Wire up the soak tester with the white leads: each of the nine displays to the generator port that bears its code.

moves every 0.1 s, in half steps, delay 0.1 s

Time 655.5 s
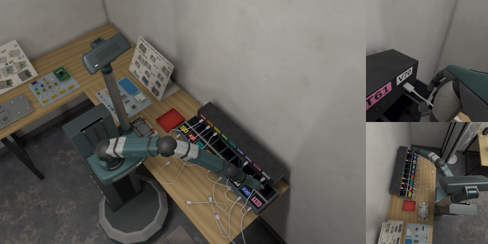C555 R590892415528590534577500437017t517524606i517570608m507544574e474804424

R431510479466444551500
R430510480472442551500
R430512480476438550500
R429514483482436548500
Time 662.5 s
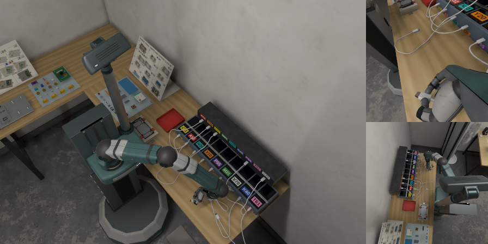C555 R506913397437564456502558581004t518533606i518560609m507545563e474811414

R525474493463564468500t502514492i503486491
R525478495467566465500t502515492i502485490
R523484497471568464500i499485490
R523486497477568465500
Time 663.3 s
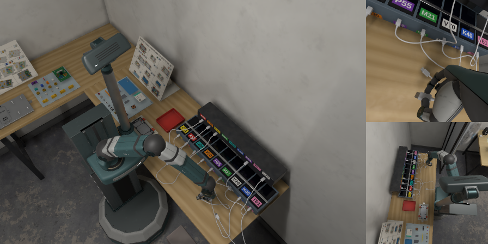C555 R516906397445583491582556509004t517533606i520560609m507545563e462785415

R521488501499568457500
R521490501503566453500
R521488504508564452500
R521488504512564451500
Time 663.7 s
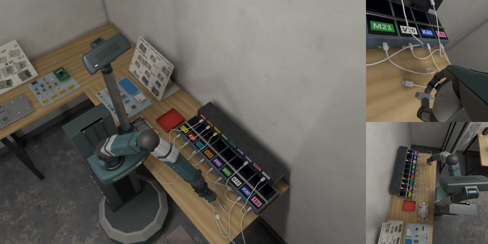C555 R522904398474596511590528466004t517533606i520560609m507545563e456777416

R521490504518562449500
R521492501521560447500
R523492502525554446500
R521492504527550447500t504515492
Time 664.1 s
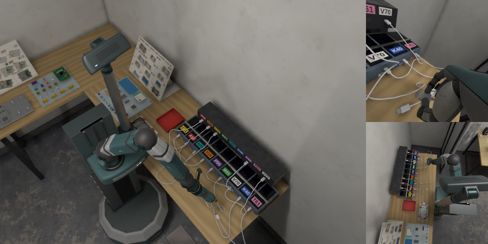C555 R528902399518595526573505432004t517533606i520559609m507545563e454775416

R518492503528542452500
R515494503524532460500
R511498501518522472500
R508498501512512483500t503514493i502486491
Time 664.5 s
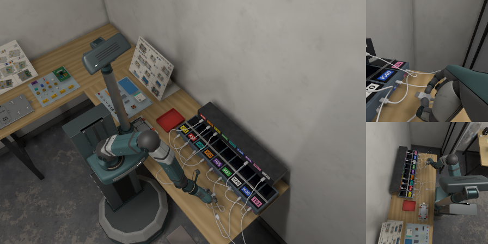C555 R533900400553578533553500415004t518533606i520559609m507545563e457778416

R503498500505506491500t502509496i500490494m500500499
Rt501507497i501493496
R500500500
hold
Rm500500501
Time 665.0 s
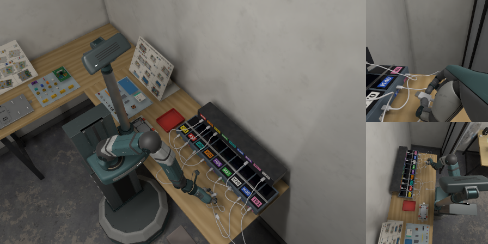C555 R534899400559573534549500413004t519533607i518559609m507545562e458780416

hold
B498500500
B490500500
B479500500
B467500500
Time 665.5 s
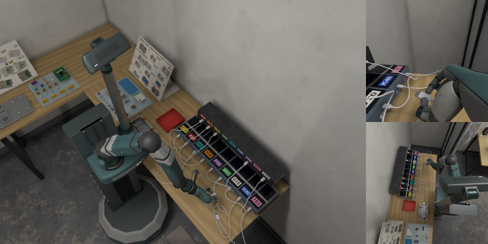C555 R532900402559573534549500413004t519533607i518559609m507545563e457780417

B457500501
B448500501
B441500501
B435500501
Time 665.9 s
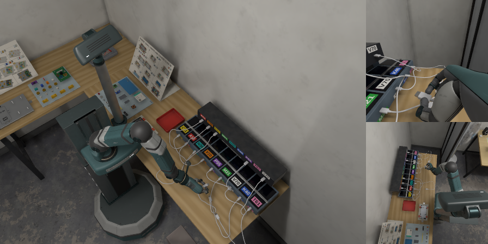C555 R521899417559573534550500413004t519533607i518559609m507545563e447780430

B432500501
B430500501
B431500500
B433500500
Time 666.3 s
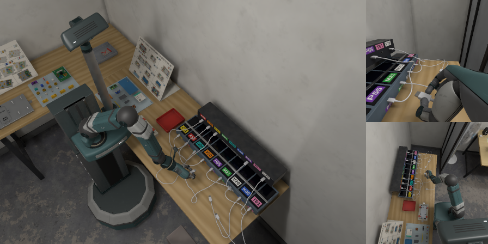C555 R502899439559573534550500413004t519533607i518559609m507545563e429780451

B437500501
B443500501
B451500501
B461500500
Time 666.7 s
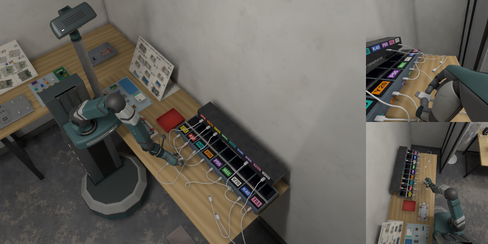C555 R486899458559573534550500413004t519533607i518559609m507545563e412780471

B471500500
B483500500
hold
hold
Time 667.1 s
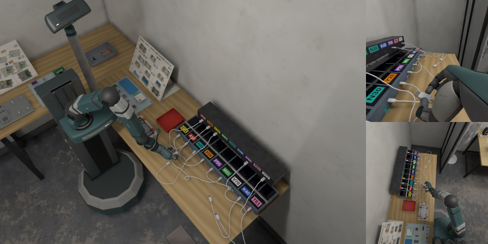C555 R479899467559573534550500413004t519533607i518559609m507545563e404780481

hold
hold
hold
hold
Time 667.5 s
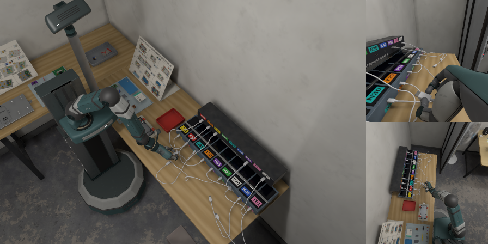C555 R480899466559573534550500413004t519533607i518559609m507545563e404780481

R513500500
R528498503500498500500
R553496505500496500500
R578494506500494500500
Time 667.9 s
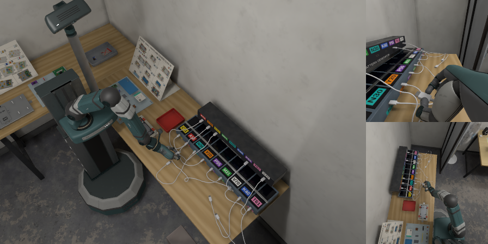C555 R484899467558573535551500414004t519533607i518559609m507545563e405781482

R593494509500494500500
R600492511500494500500t500509496i502491495
R602492515500492500500t500510495i502489494
R602492517499492498500t501512494i503488492
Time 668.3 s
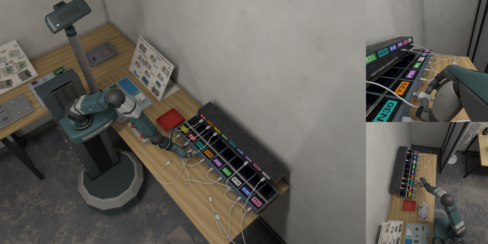C555 R503898469556573538555501416004t519533606i518559609m507545563e409786484

R600492519500494497500t501513493i503487491
R600492521500494497500t501515492i503485490
R600494524500494500500
R598494525500492500500t502515492
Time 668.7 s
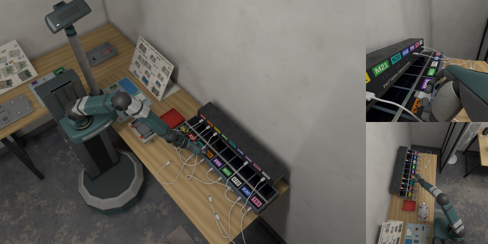C555 R524897474555573541559500419004t518533606i520559608m507545563e416795486

R596494525499494498500
R587496527500494497500
R569500524500496497500
R551502521499496498500
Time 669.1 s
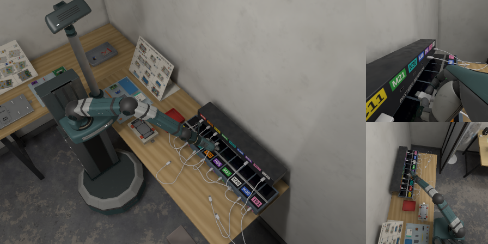C555 R543896480553573543563500422004t518533607i518559608m507545563e422809489

R531504516
R516504510t501514493i503486492
R505502503502500499500t501510495i502490494m500500499
Rt500507497i501492496
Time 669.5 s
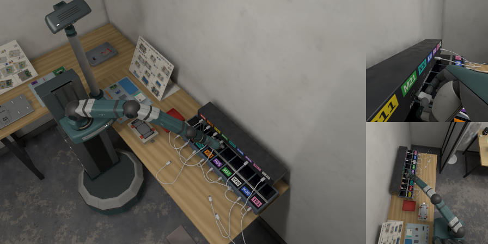C555 R549897483552573544564500423004t518533607i518559608m507545563e424818490

hold
hold
hold
R503498500497496503500t501508496i502491495m500500501
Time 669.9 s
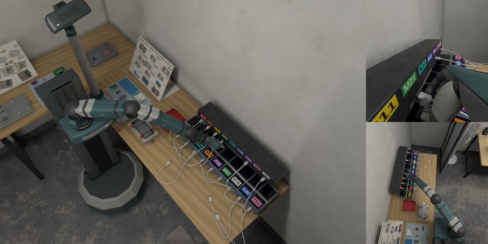C555 R549897483553573544564500423004t518533607i518559609m507545562e424818490

R505498503492494506500t501509496
R507498505492492509500
R507498505494492508500
R505498503497496505500
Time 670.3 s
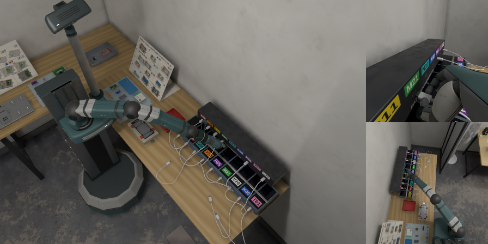C555 R550896483547577543567500426004t518533607i518559609m507545563e424820491

R505500503498498501500
R504502502
hold
R501498502t501510495i502490494
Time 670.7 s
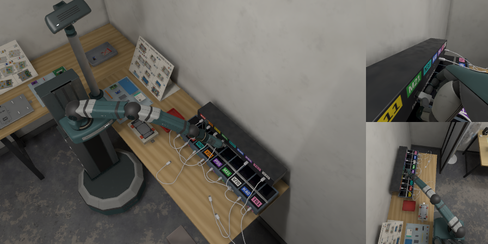C555 R550897484546578542568500427004t518533607i518559609m507545563e425822491

R500496503t501512494i502488493
R501498504t501514493i502487492
R503500503t502515491i503485490
Rt502514493i503487492
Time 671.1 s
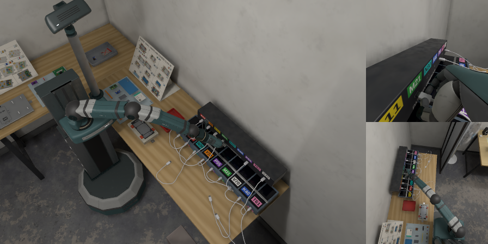C555 R550896484546578543568500427004t518533607i518559608m507545563e425822491

Rt502515492i503485491
Rt502517490i503483489
Rt502518489i502482487
hold
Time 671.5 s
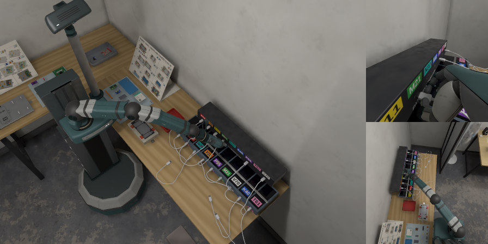C555 R551896484546578543568500427004t517534606i521559609m507545563e425822491

hold
R501502502
hold
R501502502501500502500
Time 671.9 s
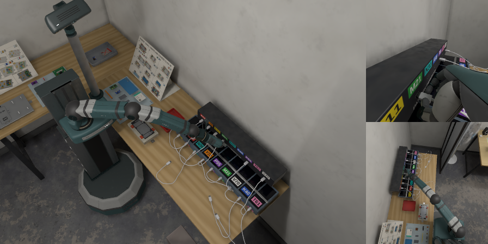C555 R551896484546578543568499427004t517533606i519560608m507545563e425822491

R503502503503500503500
R504502505503502503500
R505500506
R505500506501500502500
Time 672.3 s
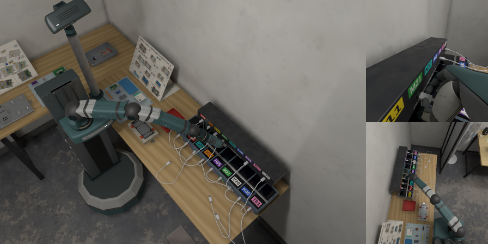C555 R551897484545578543568502427004t517533606i519559608m507545563e425823491

hold
hold
hold
R504500507t505518490
R505500509
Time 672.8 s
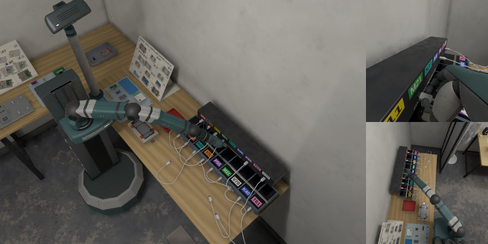C555 R551897485545578544568502426004t516533606i519560608m507545563e425824491

R508500509
R509500511
hold
hold
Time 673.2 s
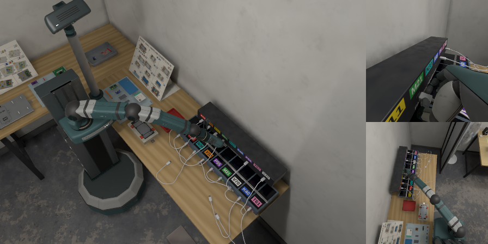C555 R551896485545578544568503426004t517533606i519560608m507545563e425825492

hold
hold
hold
hold
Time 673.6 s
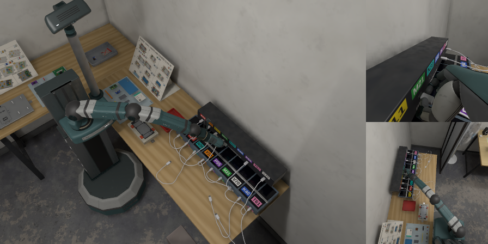C555 R552896486545578544568502427004t519533607i519559608m507545563e425825492

hold
R501500502
hold
Rt502519488i504483489
hold
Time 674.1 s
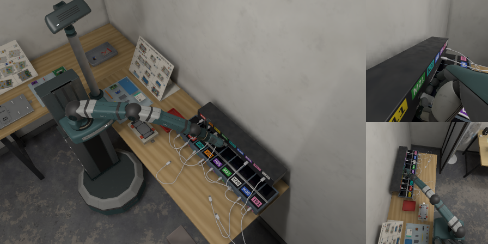C555 R552896486545578544568502427004t519533607i519559608m507545563e425825492

R500500500
hold
hold
hold
R500500500
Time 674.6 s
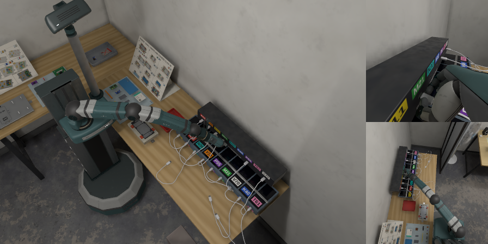C555 R552896486545578544568502427004t519533607i518559608m507545563e425825492

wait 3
Rt501518490i503484491
Rt500508496i501492496
Rt500499500i500501500
Rt500497501i499503500
Rt500495501i499505500
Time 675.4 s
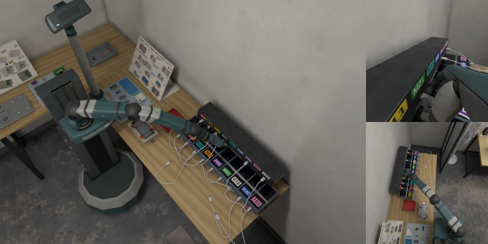C555 R552896486545578544568502427005t519532607i518559608m507545563e425825492

Rt499493501i499507500m500499504
Rt499496499m500498507
Rt499499499m500498507
Rm500500506
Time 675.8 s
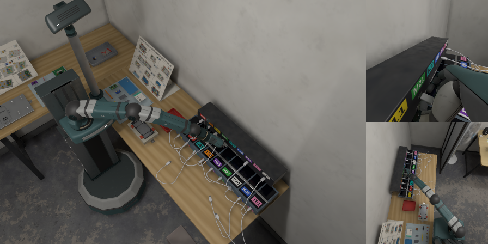C555 R552896486545578544568502427014t518526607i517566608m507543568e425825492

R497502500m500501505
R495504497
R491504492500502500500
R486504486
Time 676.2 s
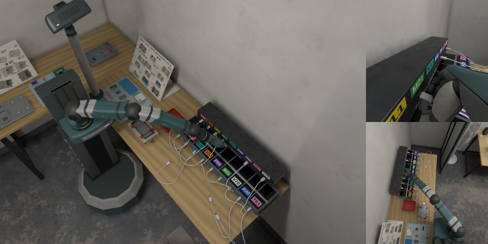C555 R551897485545578544568502426013t518527607i517567608m507544574e425824491

R484504487500502500500
R486504489500502500500
R491504492
hold
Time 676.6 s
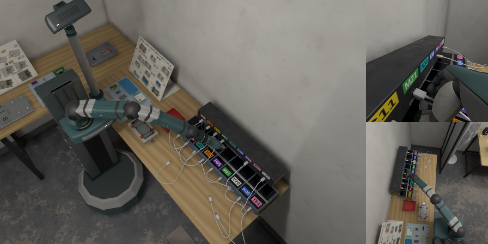C555 R548898483545578543567502426013t518527607i517567608m507544574e424821491

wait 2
Rt500505500i501495500
R499498498
Ri501495500
Ri500495500
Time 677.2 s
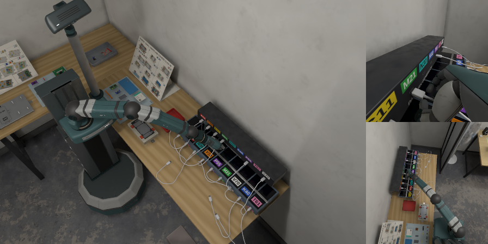C555 R548898482545578543567502426009t518530607i518564608m507544574e424820490

Rt500501500i500495500
Rt500502500i501495500
Rt500503500i501495500
Ri500497500
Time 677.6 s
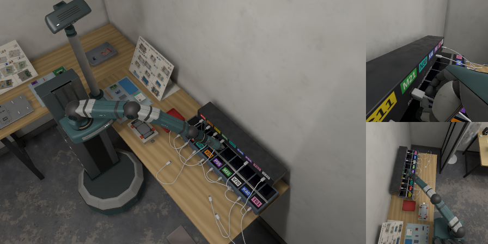C555 R548898482545578543567502426004t518532607i518558608m507544574e424820490

Rt501506496i501493496m500500499
Rt502513492i503487491m500500497
Rt502519488i504482487
R501500502t502519488i504483487m500500497
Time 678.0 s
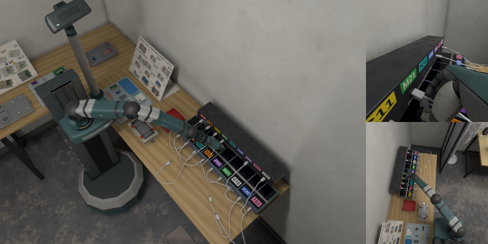C555 R548898482545578543567502426003t518532607i518557609m507544572e424820490

Rt502521487i504481487m500500497
Rm500500497
Rm500500497
hold
R501500504m500500497
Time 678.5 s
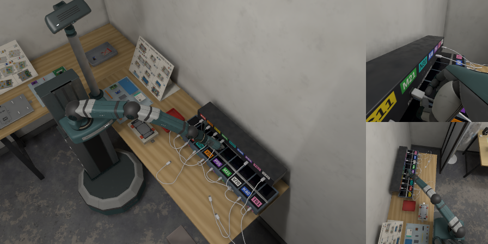C555 R548898482545578543567502425003t518533607i519557609m507544568e424820490

hold
Rm500500497
hold
hold
Rm500501498
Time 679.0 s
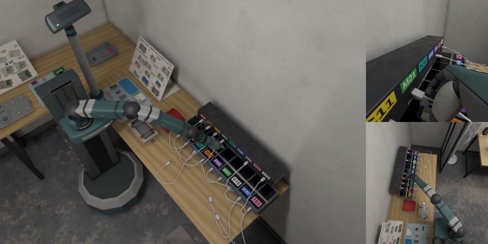C555 R548898482545578543567502425003t518533607i519557609m507544563e424820490

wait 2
R504498505
R507496505
R508496506
R510496510
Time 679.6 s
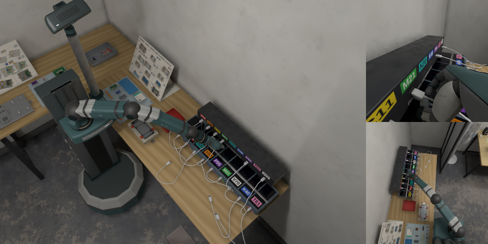C555 R548898482545578543567503425003t517533607i518557609m507545562e424820490

R514496514500498500500
R514496514
R514496514
hold
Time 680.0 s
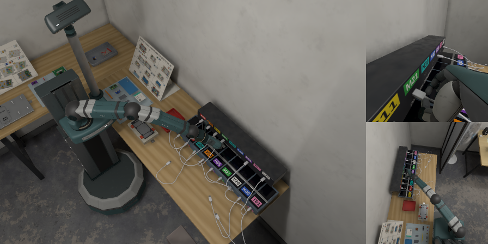C555 R549898483545578543567503426003t515533607i519558609m507545562e425822491

R510498510
hold
R509498511
hold
hold
